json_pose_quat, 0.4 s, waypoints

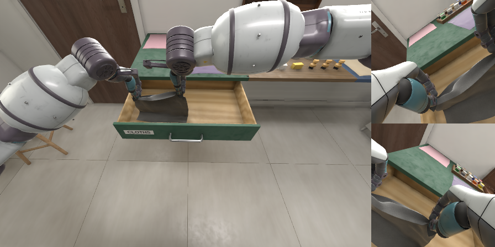R 736 37 836, -1 -1 -100, 100 -1 -1, 0, tips 23 60 151, 29 77 153, 5 68 154. L 733 236 809, -2 0 -100, -100 0 2, 0, tips 23 -62 150, 31 -79 153, 6 -75 153. Base. Camera 252 1 1224, 62 1 -79, 2 -100 0
{"right": {"position": [0.736, 0.037, 0.836], "rotation": [0.002, -0.710, -0.704, 0.008], "gripper": 0.000, "thumb": [0.023, 0.060, 0.151], "index": [0.029, 0.077, 0.153], "middle": [0.005, 0.068, 0.154]}, "left": {"position": [0.733, 0.236, 0.809], "rotation": [0.006, 0.708, -0.706, -0.007], "gripper": 0.000, "thumb": [0.023, -0.062, 0.150], "index": [0.031, -0.079, 0.153], "middle": [0.006, -0.075, 0.153]}, "base": [0.000, 0.000, 0.000]}

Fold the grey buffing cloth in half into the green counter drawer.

{"right": {"position": [0.768, 0.037, 0.807], "rotation": [0.002, -0.710, -0.704, 0.005], "thumb": [0.026, 0.089, 0.135], "index": [0.029, 0.060, 0.146], "middle": [0.006, 0.057, 0.149]}, "left": {"position": [0.765, 0.236, 0.780], "rotation": [0.004, 0.709, -0.706, -0.005], "thumb": [0.026, -0.089, 0.136], "index": [0.029, -0.060, 0.147], "middle": [0.007, -0.066, 0.149]}}
